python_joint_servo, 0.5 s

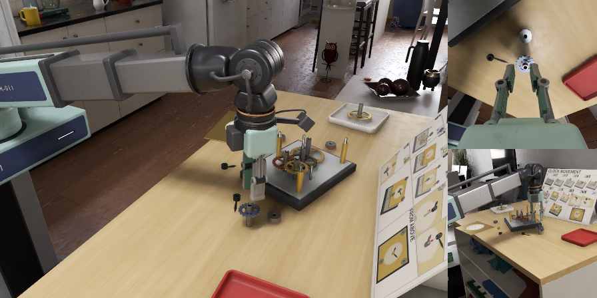R joints -6 100 131 131 0 -100 -42, 758 70 86, 0 0 -100, 74 -67 0, 27. Torso joints 558. Base. Camera 996 -443 489, -44 75 -50, 87 50 -1
arm.servo_j([-0.098, 1.746, 0.131, 0.131, 0.000, -1.745, -0.733])
arm.gripper.move(0.027)
torso.move(0.558)
base.move(0.000, 0.000, 0.000)

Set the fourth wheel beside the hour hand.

arm.servo_j([-0.237, 1.793, 0.155, 0.155, -0.002, -1.793, -0.188])
